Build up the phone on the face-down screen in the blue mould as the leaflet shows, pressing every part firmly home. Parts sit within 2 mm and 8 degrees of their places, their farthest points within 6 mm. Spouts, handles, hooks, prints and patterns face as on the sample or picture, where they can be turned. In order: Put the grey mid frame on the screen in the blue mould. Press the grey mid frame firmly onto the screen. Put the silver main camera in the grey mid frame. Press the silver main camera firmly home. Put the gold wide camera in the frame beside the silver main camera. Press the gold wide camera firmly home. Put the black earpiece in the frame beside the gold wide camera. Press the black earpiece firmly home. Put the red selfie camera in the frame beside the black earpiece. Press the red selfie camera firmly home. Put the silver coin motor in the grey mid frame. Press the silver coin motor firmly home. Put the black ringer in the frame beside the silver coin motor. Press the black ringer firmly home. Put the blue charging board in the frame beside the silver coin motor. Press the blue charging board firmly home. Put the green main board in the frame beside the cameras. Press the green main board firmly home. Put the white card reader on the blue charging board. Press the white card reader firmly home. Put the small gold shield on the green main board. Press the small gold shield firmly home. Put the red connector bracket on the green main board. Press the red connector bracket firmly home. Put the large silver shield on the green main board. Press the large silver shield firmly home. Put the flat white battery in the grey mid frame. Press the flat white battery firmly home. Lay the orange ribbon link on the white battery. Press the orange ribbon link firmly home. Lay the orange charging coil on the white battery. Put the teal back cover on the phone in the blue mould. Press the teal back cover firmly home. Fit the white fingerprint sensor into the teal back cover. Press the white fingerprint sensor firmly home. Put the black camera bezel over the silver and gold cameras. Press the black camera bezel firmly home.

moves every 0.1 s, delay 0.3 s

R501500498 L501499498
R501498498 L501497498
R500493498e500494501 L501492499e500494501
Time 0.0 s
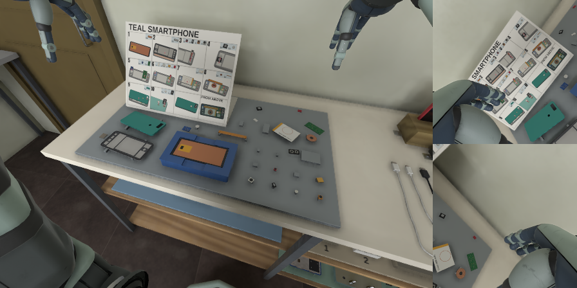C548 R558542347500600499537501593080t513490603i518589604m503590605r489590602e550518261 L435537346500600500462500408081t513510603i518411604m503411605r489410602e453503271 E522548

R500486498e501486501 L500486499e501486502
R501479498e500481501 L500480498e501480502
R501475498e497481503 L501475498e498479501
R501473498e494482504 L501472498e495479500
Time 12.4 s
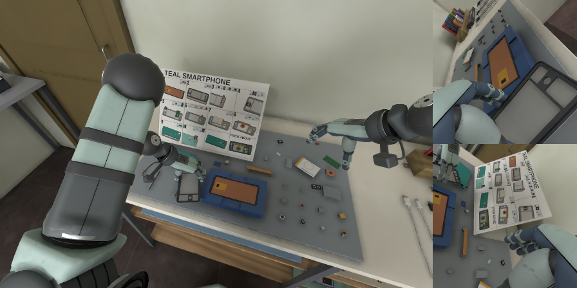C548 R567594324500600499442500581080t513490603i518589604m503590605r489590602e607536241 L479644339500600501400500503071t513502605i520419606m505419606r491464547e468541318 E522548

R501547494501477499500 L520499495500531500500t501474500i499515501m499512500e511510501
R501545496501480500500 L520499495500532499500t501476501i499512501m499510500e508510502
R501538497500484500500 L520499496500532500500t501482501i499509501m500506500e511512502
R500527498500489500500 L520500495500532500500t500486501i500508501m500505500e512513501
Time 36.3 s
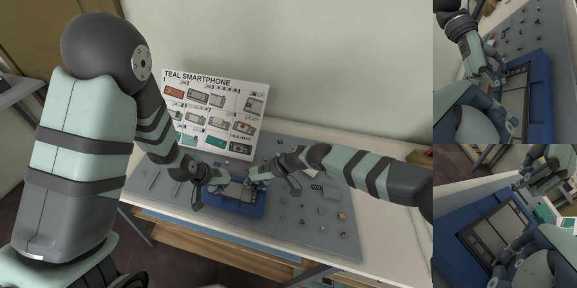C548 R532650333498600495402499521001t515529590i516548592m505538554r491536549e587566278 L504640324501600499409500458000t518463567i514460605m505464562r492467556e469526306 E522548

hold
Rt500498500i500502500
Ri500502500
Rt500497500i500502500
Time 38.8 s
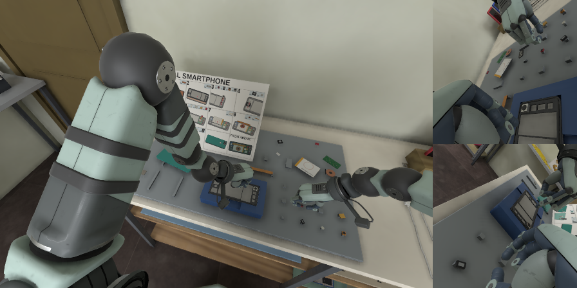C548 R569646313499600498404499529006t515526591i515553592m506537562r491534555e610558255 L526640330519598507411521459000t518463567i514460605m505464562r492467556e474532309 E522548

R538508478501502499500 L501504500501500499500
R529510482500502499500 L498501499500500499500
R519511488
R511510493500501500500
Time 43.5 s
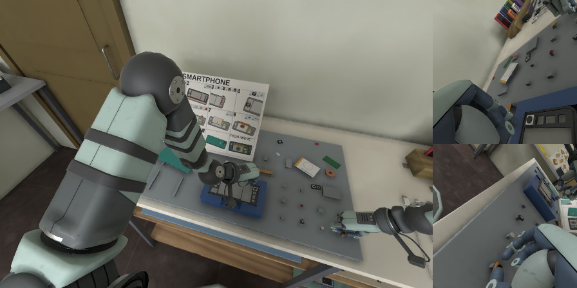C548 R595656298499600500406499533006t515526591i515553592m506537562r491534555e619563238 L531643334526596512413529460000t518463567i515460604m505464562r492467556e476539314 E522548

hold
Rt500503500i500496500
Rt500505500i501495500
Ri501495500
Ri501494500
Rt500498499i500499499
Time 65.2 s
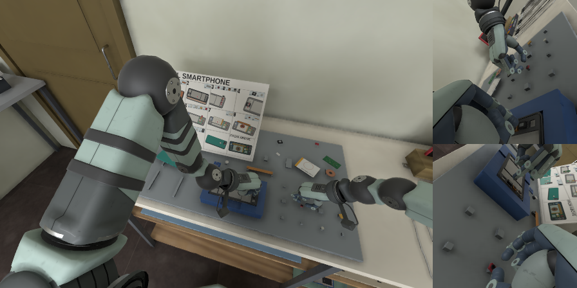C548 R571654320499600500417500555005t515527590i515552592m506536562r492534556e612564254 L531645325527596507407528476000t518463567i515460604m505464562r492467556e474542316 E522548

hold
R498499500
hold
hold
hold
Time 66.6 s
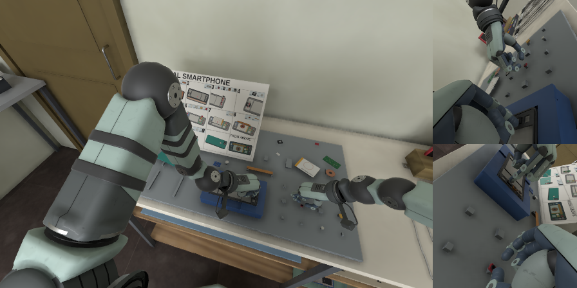C548 R571654321500600500417500555005t515527590i515552592m506536562r492534556e612564255 L531647325529596507407530476000t518463567i514460604m505464562r492467556e474545318 E522548

R500500501500501500500 L498517499i500499500
R499502500500503501500 L497518499i500500499
R499504499500504501500 L497519499i499500500
R500503499 L497520499i500501500
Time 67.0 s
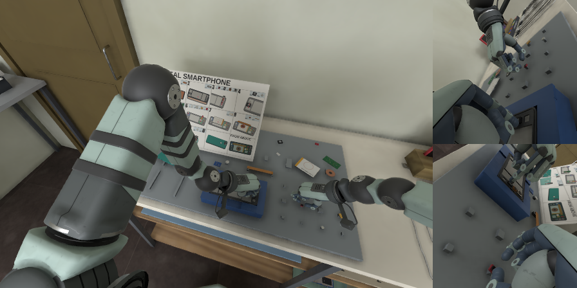C548 R571654321500600500417500555005t515527590i515552592m506536562r492534556e612565256 L531647326530595507408531476000t518463567i515460604m505464562r492467556e474546320 E522548

R500501500500501500500 Li500499501
Li500499500
Li500498501
Li500498501
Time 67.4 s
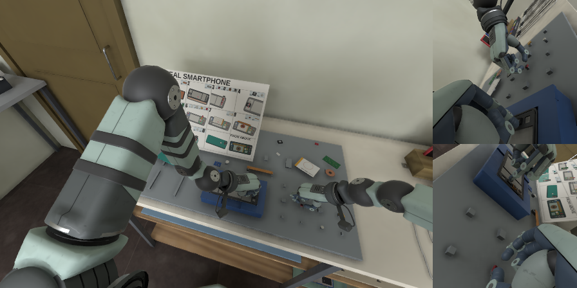C547 R571655321499600500419499559005t515527590i515552592m506536562r492534556e613566256 L532647327531595507408532476000t518463567i515462604m505464562r492467556e474547321 E522548

Li500499500
R501500501 Li499497501
R502501502
hold
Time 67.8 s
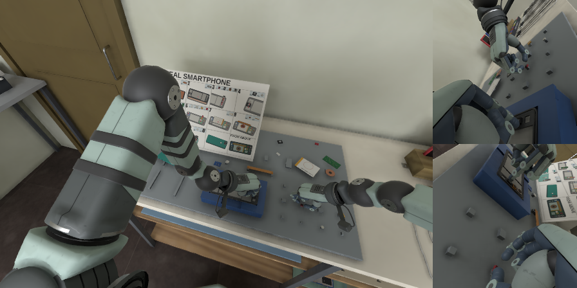C547 R571655321499600500419499559005t515527590i515552592m506536562r492534556e613566256 L532647327531595507408532476000t518463567i515462604m505464562r492467556e474547321 E522548

R499500500 L501501501500500500500i499497501
R499500500 Li499496501
hold
Li500498501
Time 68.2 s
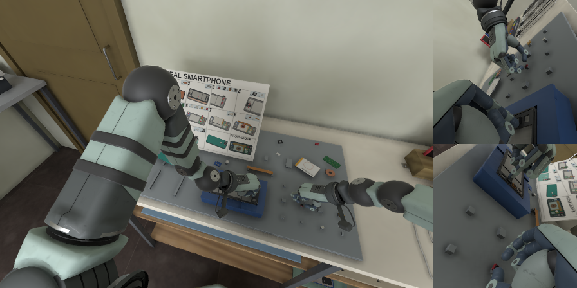C547 R571655321499600500419499559005t515527590i515552592m506536562r492534556e613566256 L531647327531595507408531476000t517463567i515460604m505464562r492467556e474547321 E522548

hold
L498501497500500501500
R499501499 L497499497500500502500
L497496497500500503500
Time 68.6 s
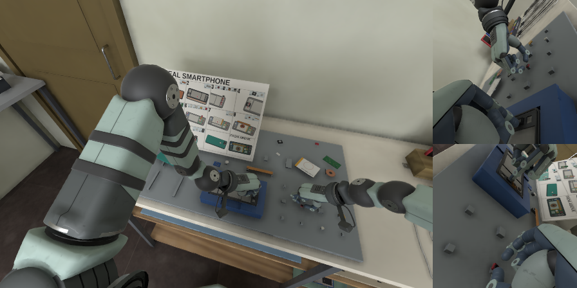C548 R570655320499600500419499559005t515527590i515552592m506536562r492534556e612565254 L531647326531595507408532476000t518463567i515460605m505464562r492467556e473546319 E522548

R498501499 L498492499
R498501498 L498490501i500501500
L497492504
R499501499 L497495506i500501500
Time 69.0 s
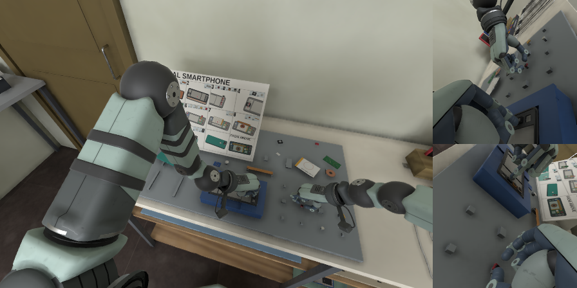C548 R570655320499600500419499559005t515527590i515552592m506536562r492534556e612565254 L530646325528596507407529476000t518463567i515458605m505464562r492467556e473544318 E522548

L498498505i500501500
hold
hold
hold
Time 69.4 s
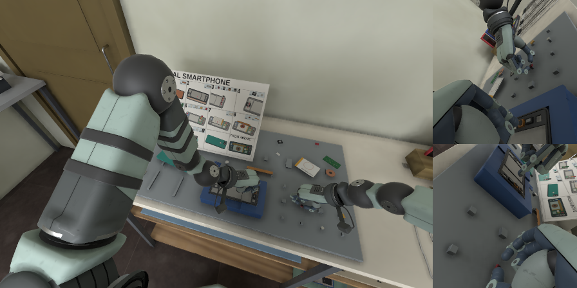C548 R570656320499600500419499559005t515527590i515552592m506536562r492534556e612565254 L530643327528596507407529476000t518463567i515459605m505464562r492467556e472541317 E522548

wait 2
R499499498
hold
R499499498
hold
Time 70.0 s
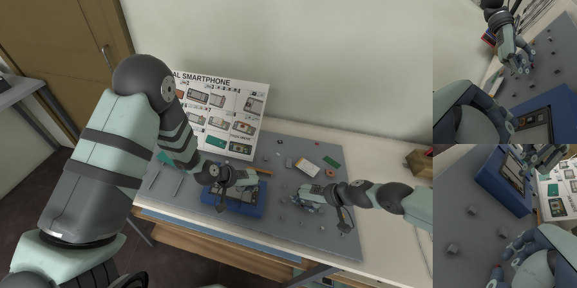C548 R570656320499600500419499559005t515527590i515552592m506536562r492534556e612566254 L530643328528596507407529476000t518463567i515461604m505464562r492467556e472541317 E522548

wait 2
R499500500
R500501500t500501500i500498500
R500500500t500505500i501495500
Ri501495500
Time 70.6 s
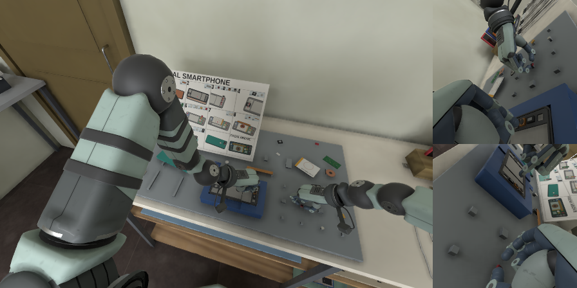C548 R570656320499600500419499559005t515527590i515552592m506536562r492534556e612565254 L530643328528596507407529476000t518463567i515461604m505464562r492467556e472541317 E522548

Ri501495500
Rt500503500i500495499
Ri500495499
Rt500499500i500499500
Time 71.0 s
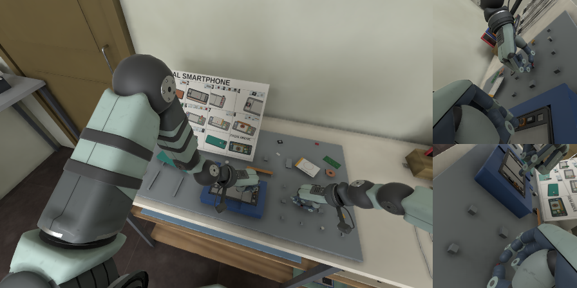C548 R570656320499600500419499559000t515531590i516548592m506536562r492534556e612566254 L530643328528596507407529476000t518463567i515461604m505464562r492467556e472541317 E522548

Rt500502498i500497498m500500499r500500499
Rt501503497i501496497m500500497r500500497
hold
Rt501505498i501496498m500500497
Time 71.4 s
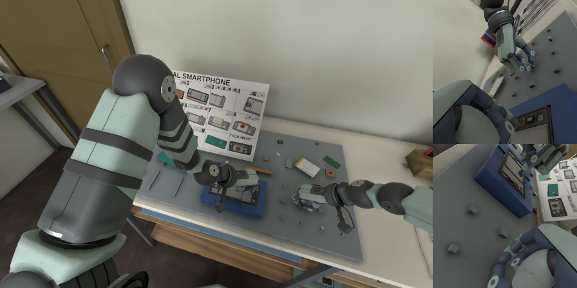C548 R570656320499600500419499559000t515531591i516545592m506536562r492534556e612565254 L530643328528596507407529476000t518463567i515461604m505464562r492467556e472541317 E522548

Rt500505498m500500497r500500498
Rr500500498
Rm500500497r500500498 L498498499
R499496499 L494493499500501501500
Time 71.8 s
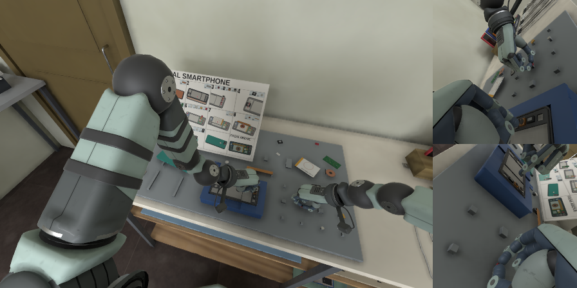C548 R570656320499600500419499559000t515531590i516545592m506536559r492534553e612566254 L530643328528596507407529476000t518463567i515461604m505464562r492467556e472541317 E522548

R498492499m500500498r500501498 L488488498500502503500
R495487499500499500500 L476486497499503506500
R489483500501497500500 L464488496499505508500
R478482500501495500500 L454491495498506510500
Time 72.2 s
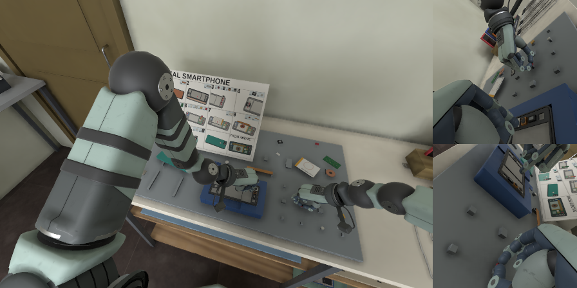C548 R570655320499600500419499559000t515531590i516545592m506536556r492534550e612565254 L528642327527596507407528477000t518463567i515461604m505464562r492467556e471540316 E522548

R467484500500494500500 L450495495497507512500
R459488501499493500500 L452499496498507512500
R454491501500491500500 L458503496498506510500
R452494501500490500500e480500524 L470506496498504506500
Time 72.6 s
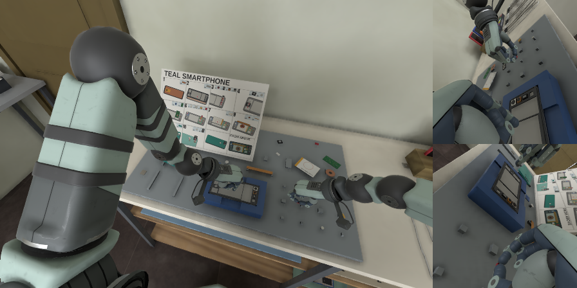C548 R565649320499600501417499556000t515531590i516545592m506536555r492535549e611561254 L515638326517598504403517483000t518463567i515461604m505464562r492467556e465531312 E522548

R453498501500491500500 L481507498499502504500
R457501501500492500500 L490505499
R463503500500493500500
R473505499501495500500
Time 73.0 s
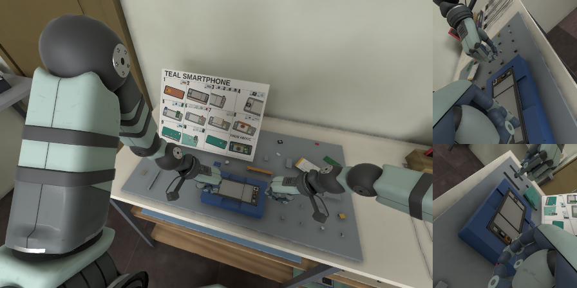C548 R544646321499600500410499543000t514531590i516545592m506536555r492535549e604559263 L496639325503600500400503491000t518463567i515461604m505464562r492467556e460527310 E522548

R482507499501497500500 L501499498
R492505499
hold
hold
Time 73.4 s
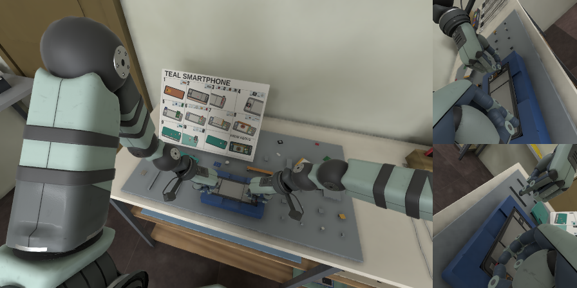C548 R530648321499600500406499535000t514531590i516545592m506536555r492535549e596560271 L494640325501600500400501492000t518463567i515461604m505464562r492467556e460528310 E522548

hold
hold
hold
L501499499
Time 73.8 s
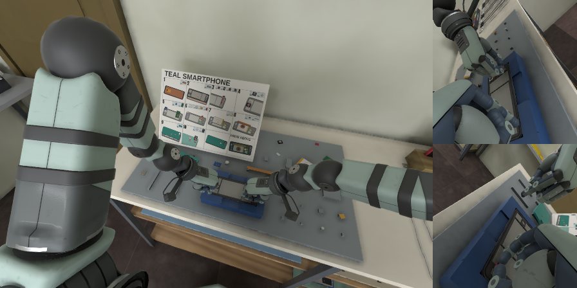C548 R529649321499600500406499534000t514531590i516545592m506536555r492535549e594561272 L495640324501600500400501492000t518463567i515461604m505464562r492467556e460528310 E522548

hold
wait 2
R503500500499498505500
R505501501499496510500
R504501500499497507500
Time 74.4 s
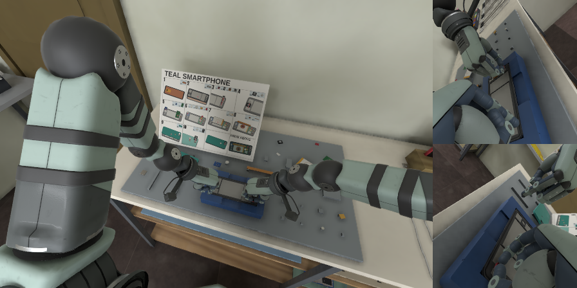C548 R529649321499600500406499534000t514531590i516545592m506536555r492535549e594561272 L495640324501600500400501492000t518463567i515461604m505464562r492467556e460528310 E522548

R502500499
R499501499
R499503499
R499503499
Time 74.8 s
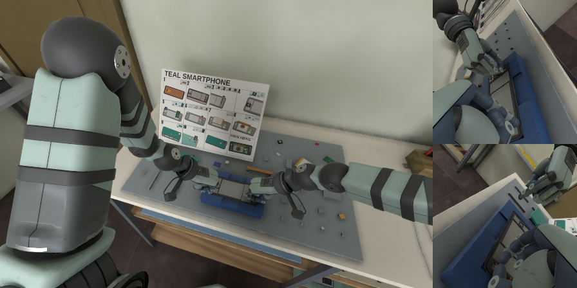C548 R530649321490599498405491531000t514531590i516545592m506536555r492535549e597564271 L495640325501600500400501492000t518463567i515461604m505464562r492467556e460528310 E522548

R500502499
hold
hold
Rt501503499m500501499r500501499
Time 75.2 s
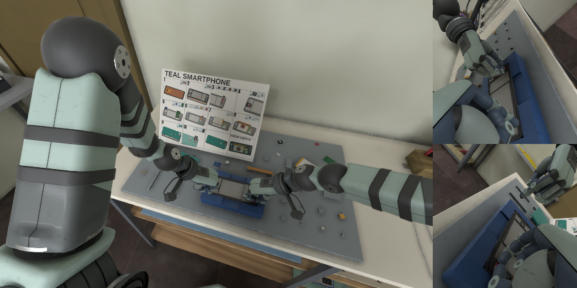C548 R530650321490600498405491531000t514531590i516545592m506536555r492535549e597565271 L495640324501600500400501492000t518463567i515461604m505464562r492467556e460528310 E522548

Rt500501500i500499500m500501500r500500499
Rt500499500i500501500m500499500r500499500
Rm500499501r500499501
Rt500498500i500501500r500500501
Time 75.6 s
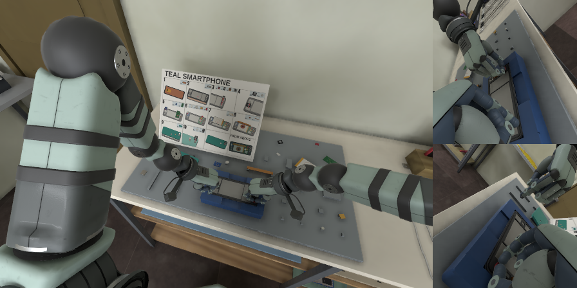C548 R530650322490600498405491531000t515531590i516545592m506537554r492536548e597565271 L495640325501600500400501492000t518463567i515461604m505464562r492467556e460528310 E522548

Rt500498500i500502500
Rt500496500i500504500
Ri499506500m500500503r500499502
Rt500498500m500500505r500499504
